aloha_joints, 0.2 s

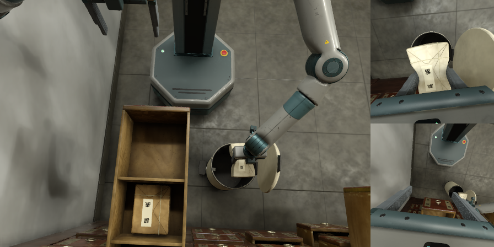R joints 96 39 -59 131 -62 112 -81, 404 -180 1115, 0 0 -100, 0 100 0, 128. L joints 59 29 -97 66 -113 56 -129, 657 239 537, 10 0 -100, -6 100 0, 70. Torso joints 666. Camera 821 -16 1671, -28 -1 -96, -4 100 0
[1.031, 0.500, -1.699, 1.158, -1.978, 0.974, -2.257, 0.55, 1.681, 0.683, -1.034, 2.285, -1.084, 1.953, -1.418, 1.00, 0.666]

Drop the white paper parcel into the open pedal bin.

[0.965, 0.430, -1.699, 0.996, -1.972, 0.889, -2.325, 0.55, 1.681, 0.683, -1.034, 2.286, -1.084, 1.952, -1.418, 1.00, 0.666]
